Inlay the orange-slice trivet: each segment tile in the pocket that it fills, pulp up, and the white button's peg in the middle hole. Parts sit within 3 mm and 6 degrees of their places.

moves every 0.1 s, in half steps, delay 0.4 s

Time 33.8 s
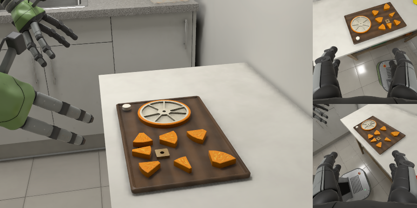C527 R454567380524563574591513460126t518426647i518574647m482574647r482426647e363536339 L433574491564576489480503402126t518574647i518426647m482426647r482574647e401532421

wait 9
L501500498500502500500t500499500i500501500m500501500r500499500
L509500493499508502500t500494500i500506500m500506500r500494500
R501498498500502500500 L520502486500516504500t500488500i500512500m500512500r500488500
R501496498500506500500 L535504477502522505500t500489500i500512500m500512500r500488500
R501496498500508500500 L548508469502528505500t500491500i500511500m500511500r500489500
R501496496500508500500 L557510464502530507500t500494500i500511500m500511500r500489500
R502494494500510500500 L561510464502530507500t500495500i500511500m500511500r500489500
R502494494500512500500 L562512462502528505500t500495500i500511500m500511500r500489500
R502494494500510500500 L562514462502528505500t500493499i500511497m500511497r500489497
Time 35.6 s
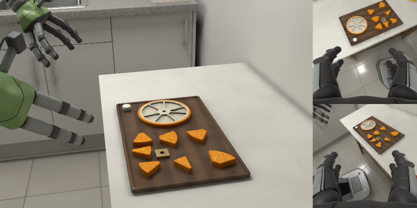C527 R455567380526563573589513457126t518426647i518574647m482574647r482426647e362535339 L439575487560578482467503406107t518562647i518438647m482438647r482562647e398532422

R502494494500510500500 L562516462502528505500t500492500i500511493m500511493r500489493
R503494493500512500500 L562516462505530504500t500491500i500512488m500512488r500488488
R503494493500512500500 L562518462505530504500t500491497i500505493m500505493r500495493
R503494493500512500500 L562520462503528503500t500491494i500504494m500504494r500496494
R505494493500512500500 L561520464503528503500t500491491
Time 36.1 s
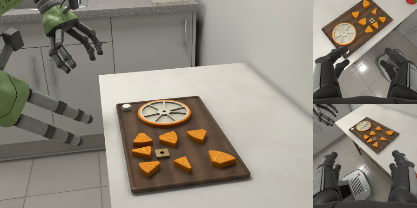C527 R455565379532563571586513450126t518426647i518574647m482574647r482426647e359534339 L453578478549582470445502417084t518554647i518453646m482453646r482547646e395534425

R505494493501512498500 L559520463505528504500t500495493i500501498m500501498r500499498
R503494493501512498500e486502497 L560520461505530504500t500496494e515502517
R503494493500512500500e486504497 L559518463505530504500t500496501i500506499m500506499r500494499
R503494493500512500500 L561516464505530504500t500501501i500499500m500499500r500501500
R504494491500512500500 L561516464506528502500t500499500i500501500m500501500r500499500
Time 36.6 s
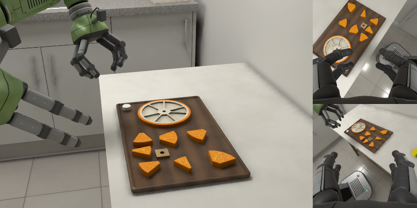C527 R457564377539563567580513441126t518426647i518574647m482574647r482426647e356533339 L470584467535585461424502435058t518539641i518465635m482465635r482535635e398536433

R504494491500514500500 L559518463506528502500t500500496i500497500m500497500r500503500
R504494491500514500500 L559516465506528502500
R503494493500512500500 L559512463506528502500t500500498
R503494493500512500500 L559510463508528501500
R503494493500512500500 L556508466508530501500
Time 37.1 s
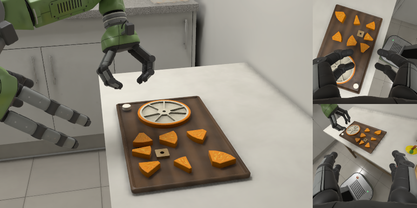C527 R458562375547563562573513433126t518426647i518574647m482574647r482426647e352532338 L486589457520588458409501458053t518535638i518467634m482467634r482533634e409536442

R501496492500510500500 L550506470506528500500
R500498494500506500500 L537504476504524500500
R500498496500504500500 L522502483504520500500
L509500493
hold
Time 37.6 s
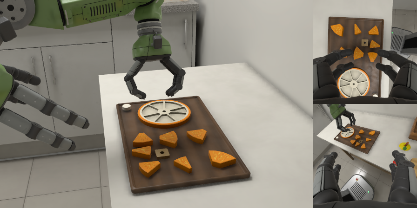C527 R459561373554563556564513424126t518426647i518574647m482574647r482426647e349530336 L501593448506591460401500484053t518534634i518465634m482465634r482535634e425534446

hold
hold
L498498499
hold
L498498499
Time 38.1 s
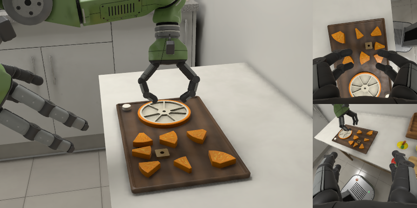C527 R460561372555563554562513422126t518426647i518574647m482574647r482426647e348530335 L507594444500592462400500498053t518534634i518465634m482465634r482535634e433532446

R496498499
hold
hold
hold
R498504499 L498502499
R498514499e500514500 L498512499e500514500
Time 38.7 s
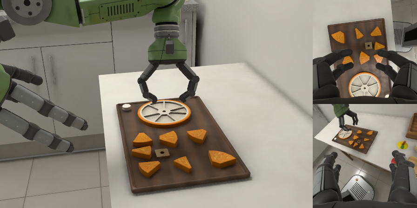C527 R460560372555563554562513422126t518426647i518574647m482574647r482426647e348530336 L507594444501592462400500498053t518534634i518465634m482465634r482535634e433532446

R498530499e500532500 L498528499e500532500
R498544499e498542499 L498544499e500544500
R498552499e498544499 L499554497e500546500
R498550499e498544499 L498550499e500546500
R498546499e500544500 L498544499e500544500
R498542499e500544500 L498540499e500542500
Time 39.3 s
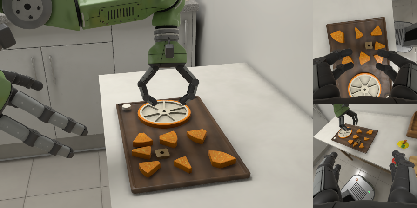C527 R459564372555563554562513422126t518426647i518574647m482574647r482426647e348533336 L507597444501592462400500498053t518534634i518465634m482465634r482535634e433536446

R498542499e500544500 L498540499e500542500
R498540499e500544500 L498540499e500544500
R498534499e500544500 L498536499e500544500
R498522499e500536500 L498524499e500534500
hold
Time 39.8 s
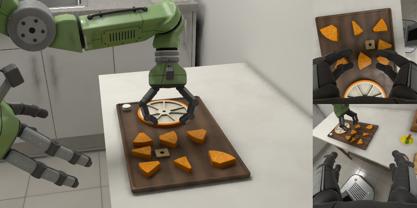C527 R459577372555563554562513422126t518426647i518574647m482574647r482426647e348545336 L507610444501592462400500498053t518534634i518465634m482465634r482535634e433548446

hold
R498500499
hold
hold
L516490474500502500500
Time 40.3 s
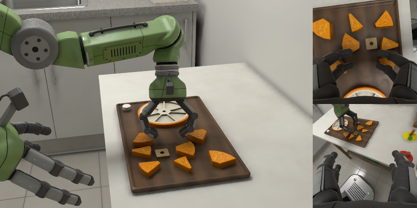C527 R460584372555563554562513422126t518426647i518574647m482574647r482426647e348554336 L507618444501592462400500498053t518534634i518465634m482465634r482535634e433557446

L537484448498502499500
L546496436498502499500
L542512441498502499500
L525512463
hold
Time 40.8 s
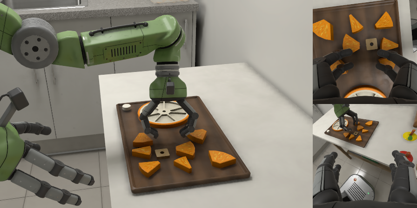C527 R459584372555563554562513422126t518426647i518574647m482574647r482426647e348554336 L508617443500592462400500498053t518534634i518465634m482465634r482535634e434556445

hold
hold
hold
L500508500t500498498i500503497m500503497r500497497
L500518500500498500500t500495496i500505496m500505496r500495496
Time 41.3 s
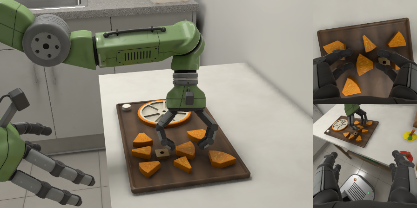C527 R460585372555563554562513422126t518426647i518574647m482574647r482426647e348554336 L517618431500592461400500500053t518534634i518465634m482465634r482535634e441554443

L499514502i500505497m500505497r500495497
L497506501i500504499m500504499r500496499
L498502499i500505500m500505500r500495500
Lt500499500
Lt500497500
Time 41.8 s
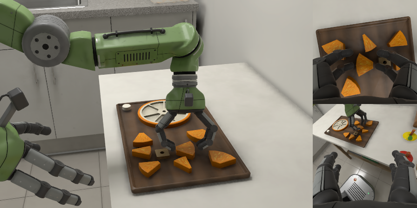C527 R460585372555563554562513422126t518426647i518574647m482574647r482426647e348554336 L517620431500592461400500499048t518532632i518468632m482468632r482532632e441554443

Lt500496500i500502499m500502499r500498499
Lt500495499i500504498m500506498r500494498
Li500504498
L498498499t500497499i500504499m500506498r500494498
L498494499i500503499m500507497r500493497
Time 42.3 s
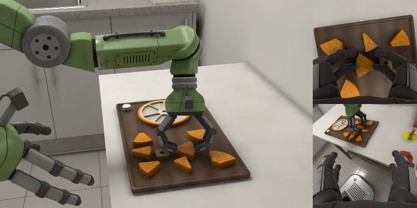C527 R459585372555563554562513422126t518426647i518574647m482574647r482426647e348554336 L517621431501592461400500499039t518529630i518474631m482472631r482527631e441555443

L498486499t500502501i500497502m500502500r500498500
L500474500
L499466502498498499500
L498464512500490500500m500503499
L496468526500480500500i500499500r500497499
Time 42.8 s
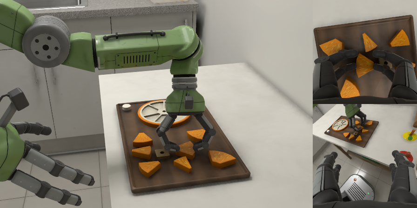C527 R460585372555563554562513422126t518426647i518574647m482574647r482426647e348554336 L517621431501592461400500499028t518523629i518479629m482473631r482527631e441555443

L496474548500472500500
L495482567499466502500
L495486580500464500500m500504499r500496499
L495490584500464500500r500496498
L493492585500464500500
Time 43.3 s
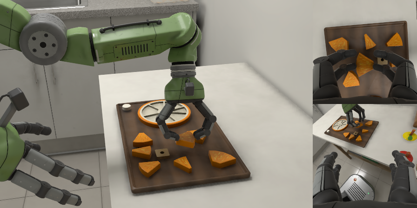C527 R460585372555563554562513422126t518426647i518574647m482574647r482426647e348554336 L517613434504592461400500491035t518526630i518475631m482473631r482527631e439553443

L495492586502464501500m500505498
L494496588502464501500r500495498e491504524
L495498586500462500500e491506524
L493500585500462500500e492504525
L493502585502464501500m500506498
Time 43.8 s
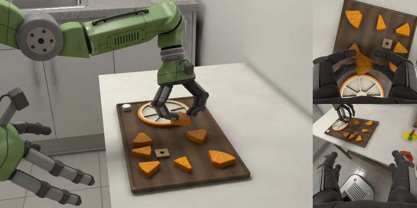C527 R460585372555563554562513422126t518426647i518574647m482574647r482426647e348554336 L516610457517592464410500457035t518526630i518474631m482473631r482527631e434553451

L493506583502464501500r500494498
L494510577503464499500m500506497
L495516558503468499500
L494520536502474501500m500507497
L498512516r500493498
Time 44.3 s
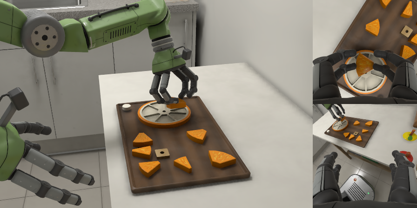C527 R460584372555563554562513422126t518426647i518574647m482574647r482426647e348555336 L515610478527592470427499431035t518526630i518474631m482473631r482527631e433554456

L499502504501496498500
Lm500508497r500493497
hold
Lr500492497
hold
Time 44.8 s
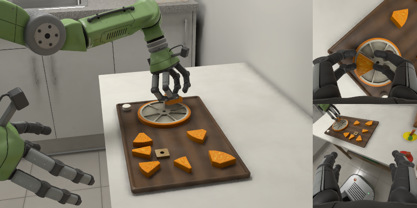C527 R460585372555563554562513422126t518426647i518574647m482574647r482426647e348555336 L515614492533592478446499416035t518526630i518474631m482473631r482527631e432554460

L498502499502500501500m500509497
L501510498
L501514496502500501500r500491496
L499512497m500509496
L498510499
L498508499m500510496
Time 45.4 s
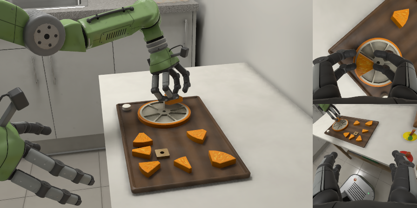C527 R460585372555563554562513422126t518426647i518574647m482574647r482426647e348555336 L515615492533592479447500415035t518526630i518474631m482473631r482527631e432554460

L498508499r500490496
L498506499
hold
L499500497m500511496
Lr500489496
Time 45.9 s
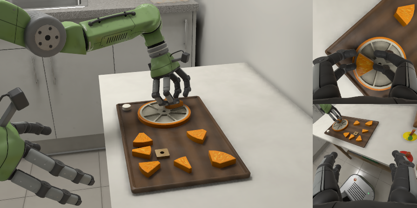C527 R460585372555563554562513422126t518426647i518574647m482574647r482426647e348555336 L515618492533592479447500415035t518526630i518474631m482473631r482527631e432555460

hold
Lm500512495r500489495
L498498499t500506500i500494500m500505496r500495496
L498496499t500509504i500491504m500502501r500499501
L498494499m500500502r500500502
Lm500499503r500501503
L499492497m500497503r500503503
L499486497m500494502r500506502
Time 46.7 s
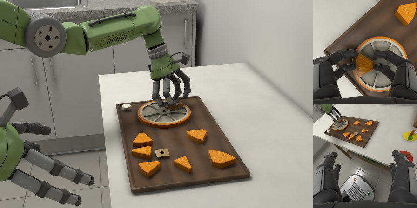C527 R460585372555563554562513422126t518426647i518574647m482574647r482426647e348555336 L515619492533592479447500415041t518529631i518472631m482473630r482528630e432555460

L495476490500502500500m500494501r500506501
L492468476502508501500
L487468450501512503500m500497500
L483472423499516502500
L478482401499516502500
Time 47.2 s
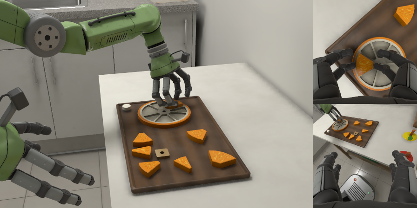C527 R460585372555563554562513422126t518426647i518574647m482574647r482426647e348555336 L515617492533592479447500415053t518535634i518466635m482469634r482531634e432555459

L477488393501518503500
Re500498500 L475494387501518503500e464516456
L475498387499518502500
L475502387499518502500
L477504388499520502500
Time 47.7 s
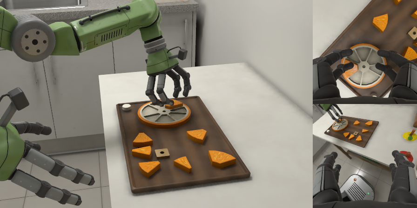C527 R460585372555563554562513422126t518426647i518574647m482574647r482426647e348555336 L512611477530593477438500422053t518535634i518465635m482465634r482534634e427556452

L475506387499520502500
L475510387499518502500
L476514392500518500500
L478516397499518502500
L479524415501516503500
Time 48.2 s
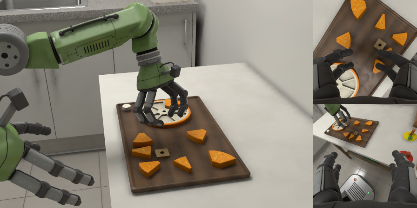C527 R459585372555563554562513422126t518426647i518574647m482574647r482426647e348555336 L505610447524594474426500433053t518535634i518465635m482465634r482534634e417558441

L485532438500514500500
L492530465500510500500
L497514486
hold
hold
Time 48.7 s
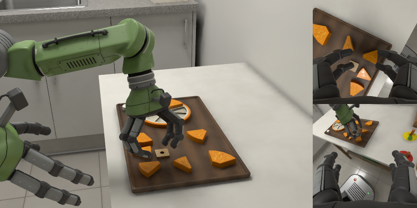C527 R459585372555563554562513422126t518426647i518574647m482574647r482426647e348555336 L499615420518594472416500446053t518535634i518465635m482465634r482534634e411560436

L499508502498502499500t500494496i500504496m500505496r500495496
L499516504
L499516504t500496497i500504497
L499510502i500503499m500504499r500497499
Li500505500m500504500r500496500
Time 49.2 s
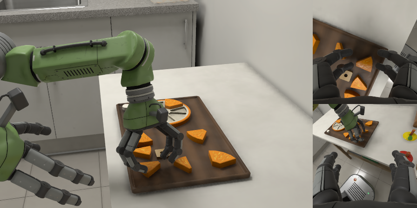C527 R459585372555563554562513422126t518426647i518574647m482574647r482426647e348555336 L498619415517594471414500450053t518535634i518466635m482465634r482534634e411561435

Lt500499500m500504500
Lt500496500
Lt500495499i500504498m500504498r500496498
Lt500495499i500504498m500505498r500495498
Li500504498m500506498r500494498
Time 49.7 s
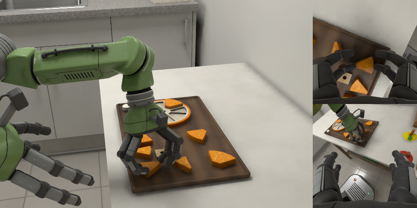C527 R459585372555563554562513422126t518426647i518574647m482574647r482426647e348555336 L498622415517594471413500450042t518530631i518471631m482472630r482528630e411561435

Lt500498499i500503499m500507498r500493498
L498492499t500502501i500497501m500502500r500498500
L499482502500502500500
L499472508500510500500
L497470518500520500500i500498501r500497500
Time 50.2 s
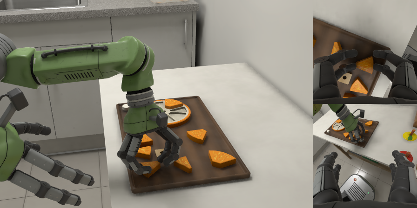C527 R459585372555563554562513422126t518426647i518574647m482574647r482426647e348555336 L498622415517594471413500450030t518524630i518477629m482473630r482528630e411561435

L498472533500530500500m500503500
L499476547500536500500m500503499r500497499
L500480556499538502500r500497499
L501484558499538502500m500504499
L500486560500536500500r500496499
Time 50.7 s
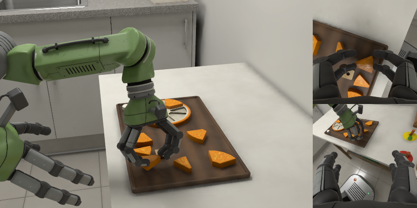C527 R459585372555563554562513422126t518426647i518574647m482574647r482426647e348555336 L498616418514594469409500459035t518526631i518474630m482473631r482527631e413560436

L498486561500536500500r500496498
L498486561500538500500m500504498
L499488562502538501500m500505498r500495498
L499492562502538501500r500495498
L499492562502536501500m500505498
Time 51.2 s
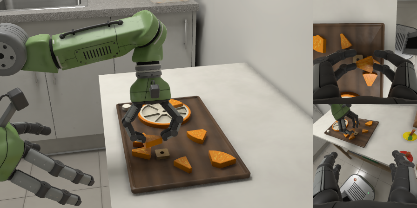C527 R460585372555563554562513422126t518426647i518574647m482574647r482426647e348555336 L497612433503594466400500492035t518526631i518474631m482473631r482527632e421556440

L498492561500536500500
L497494563500538500500m500506497r500494497
L499496564503538499500
L499496564503538499500
L499498564500536500500
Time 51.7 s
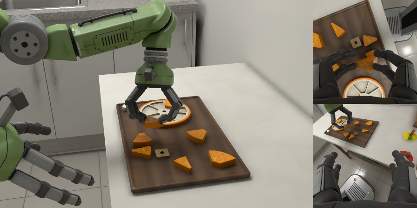C527 R460585372555563554562513422126t518426647i518574647m482574647r482426647e348555336 L497609450491594467404500527035t518526631i518474631m482473631r482527631e431552447

L499500564500536500500m500507497r500493497
L499500562503538499500e530478527
L499502564503538499500e528476526
Re500498500 L501504565503538499500r500492497e528488528
L499506564502538501500m500508497
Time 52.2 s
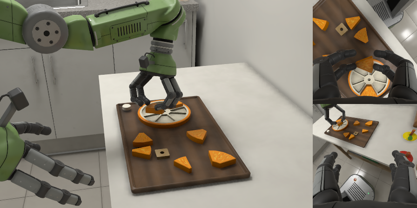C527 R460585372555563554562513422126t518426647i518574647m482574647r482426647e348555336 L497609466481594471417500556035t518526631i518474631m482473631r482527631e438550453

L499506562503538499500
L499510558501536498500
L500516543501532498500r500491497
L500520528503526499500m500509497
L499514513503514499500
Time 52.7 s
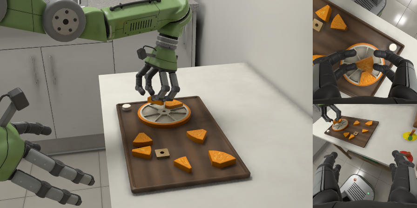C527 R460585372555563554562513422126t518426647i518574647m482574647r482426647e348554336 L497610483472594479441500581035t518526631i518474631m482473631r482527631e446546460

hold
Lr500490496
Lm500510496
hold
hold
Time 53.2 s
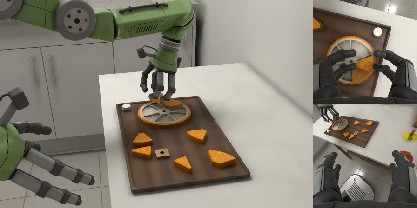C527 R460585372555563554562513422126t518426647i518574647m482574647r482426647e348554336 L497614494468594487464500593035t518526631i518474631m482473631r482527631e450547464

L496506499r500489496
L496514499501500498500m500511496
L496514499
L496512499
L498510499r500488496
